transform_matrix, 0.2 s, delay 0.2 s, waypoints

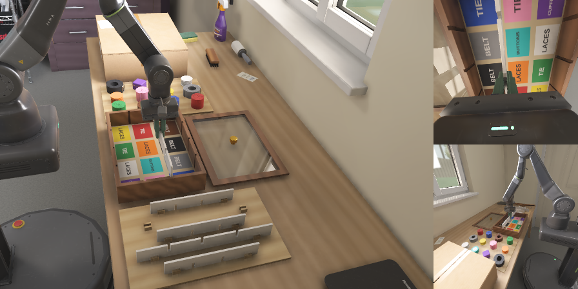R 483 -68 94, 0 0 -100, -100 2 0, 5. Base. Camera 290 -1059 853, 29 73 -62, 95 -31 8
matrix: -0.016 -1.000 -0.002 0.483 -1.000 0.016 -0.003 -0.068 0.003 0.002 -1.000 0.094; gripper: 0.005
base: 0.000 0.000 0.000

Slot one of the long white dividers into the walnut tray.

matrix: -0.012 -1.000 0.000 0.483 -1.000 0.012 0.002 -0.067 -0.002 0.000 -1.000 0.066; gripper: 0.000
